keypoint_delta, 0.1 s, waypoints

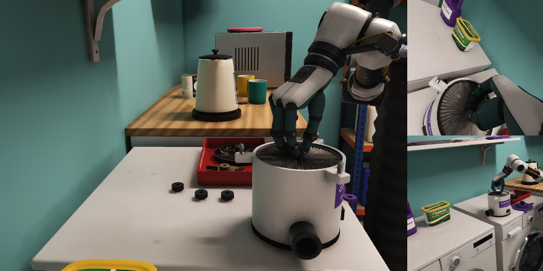R 158 196 582, 0 100 0, -88 0 -48, 15, tips 15 31 124, 23 60 125, 6 61 125, -11 43 56, -22 42 51. Base. Camera 354, -1 28 96, 100 3 0

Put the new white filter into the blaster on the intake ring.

R501500500487500493511500506t501517495i499493498m500492497r500499500l501499500 B501500500
